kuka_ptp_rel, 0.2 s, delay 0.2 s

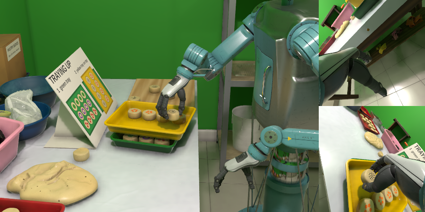R joints 53 3 -59 103 18 -92 40, 472 68 893, 0 0 -100, 89 45 0, 41, tips 16 18 124, 21 73 126, 4 73 126. L joints -31 28 -14 129 -9 -52 36, 275 240 695, 0 0 -100, -100 0 0, 96, tips 15 12 123, 21 -106 124, 4 -106 125. Torso joints 277. Base. Camera 560 1309 1449, -3 -92 -39, -100 4 -1

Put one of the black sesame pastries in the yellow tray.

R: GRIP(26.1)
